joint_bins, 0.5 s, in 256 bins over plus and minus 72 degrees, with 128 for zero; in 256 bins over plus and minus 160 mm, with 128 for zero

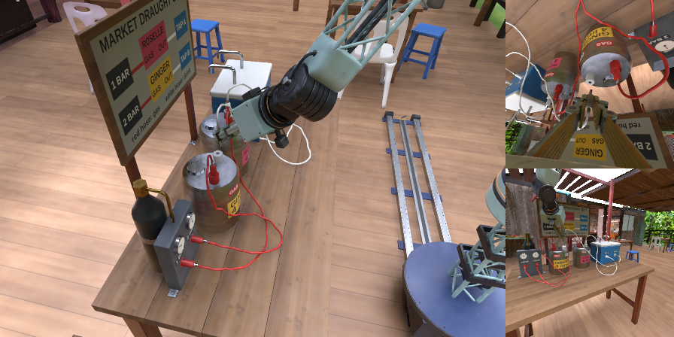R joints -24 51 95 -88 37 -45, 1005 203 318, 63 -38 -67, 56 83 5, 15. Torso joints 269. Camera 774 881 851, 16 -72 -68, -98 -22 1

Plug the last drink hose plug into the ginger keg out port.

128 130 129 114 134 134 0 128
